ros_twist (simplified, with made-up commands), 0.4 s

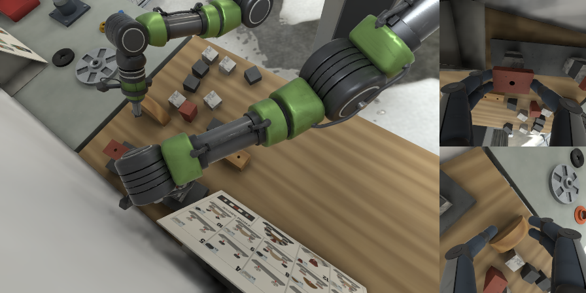R 545 -368 131, 14 -49 -86, -51 -78 36, 52, tips 0 -35 145, 12 34 147, -12 34 147. L 647 -102 150, -12 -2 -99, 18 -98 0, 58, tips 0 37 145, 12 -38 146, -12 -38 147. Base. Camera 649 176 739, -23 -36 -91, -66 74 -13

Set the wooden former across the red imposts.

right_twist: {linear: {x: -0.047, y: -0.015, z: -0.015}, angular: {x: 0.61, y: -0.17, z: -1.16}}
right_gripper: {position: 0.052}
right_thumb: {thumb_x: 0.000, thumb_y: 0.000, thumb_z: 0.000}
right_index: {index_x: 0.000, index_y: 0.000, index_z: 0.000}
right_middle: {middle_x: 0.000, middle_y: 0.000, middle_z: 0.000}
left_twist: {linear: {x: 0.000, y: 0.000, z: 0.000}, angular: {x: 0.00, y: 0.00, z: 0.00}}
left_gripper: {position: 0.043}
left_thumb: {thumb_x: 0.000, thumb_y: 0.000, thumb_z: 0.000}
left_index: {index_x: 0.000, index_y: 0.000, index_z: 0.000}
left_middle: {middle_x: 0.000, middle_y: 0.000, middle_z: 0.000}
cmd_vel: {linear: {x: 0.000, y: 0.000}, angular: {z: 0.000}}
